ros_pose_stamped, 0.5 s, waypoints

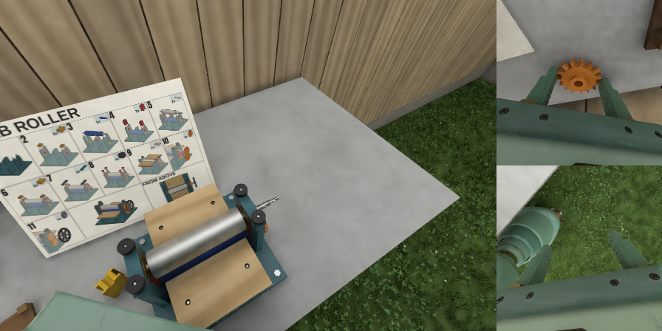R 318 -418 303, 1 0 -100, 27 -96 0, 85. L 367 685 19, 26 5 -96, -15 99 1, 62. Base. Head 12 52. Camera 145 15 551, 60 13 -79, 21 -98 0
right_pose: {position: {x: 0.3181, y: -0.4177, z: 0.3032}, orientation: {x: 0.991, y: 0.135, z: 0.006, w: 0.001}}
right_gripper: {position: 0.0854}
left_pose: {position: {x: 0.3666, y: 0.6853, z: 0.0186}, orientation: {x: -0.072, y: 0.988, z: 0.014, w: 0.135}}
left_gripper: {position: 0.0625}
base: {forward: 0.0000, left: 0.0000, turn_left: 0.000}
head: {pan: 0.208, tilt: 0.909}

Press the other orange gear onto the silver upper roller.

right_pose: {position: {x: 0.3185, y: -0.4175, z: 0.3029}, orientation: {x: 0.991, y: 0.135, z: 0.006, w: 0.001}}
left_pose: {position: {x: 0.3657, y: 0.6855, z: 0.0542}, orientation: {x: -0.068, y: 0.988, z: 0.009, w: 0.136}}
left_gripper: {position: 0.0528}
base: {forward: 0.0000, left: 0.0002, turn_left: -0.001}
